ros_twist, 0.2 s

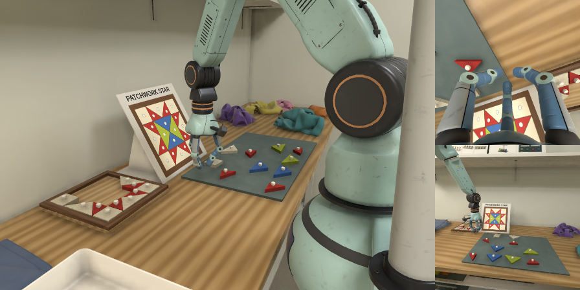R 401 -167 83, 1 0 -100, 82 58 1, 22, tips 0 -19 146, 17 10 146, -17 9 146. Base. Camera -2 550 419, 42 -85 -33, -90 -45 1

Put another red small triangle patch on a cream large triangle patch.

twist: {linear: {x: -0.098, y: -0.220, z: -0.007}, angular: {x: 0.01, y: 0.01, z: 0.49}}
gripper: {position: 0.022}
thumb: {thumb_x: 0.000, thumb_y: 0.000, thumb_z: 0.000}
index: {index_x: 0.000, index_y: 0.000, index_z: 0.000}
middle: {middle_x: 0.000, middle_y: 0.000, middle_z: 0.000}
cmd_vel: {linear: {x: 0.000, y: 0.000}, angular: {z: 0.00}}
